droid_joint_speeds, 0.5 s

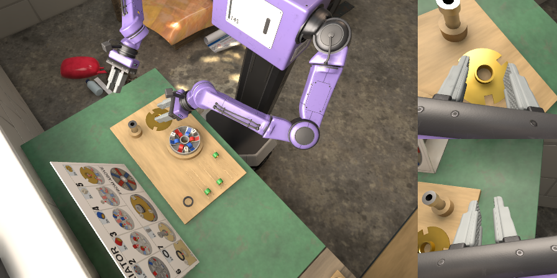R joints 62 76 100 126 18 54 46, 544 -249 910, 75 15 -64, 20 -98 0, 21. L joints 43 26 107 109 12 59 13, 478 -91 842, 47 -60 -64, -79 -62 0, 50. Torso joints 734. Base. Camera 791 377 1714, -36 -27 -89, -67 74 5

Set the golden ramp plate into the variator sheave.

[0.00, 0.00, 0.00, 0.00, 0.00, 0.00, 0.00, 0.78, -0.04, -0.08, -0.03, -0.17, -0.01, -0.13, 0.01, 0.47, 0.000, 0.000, 0.000, 0.000]
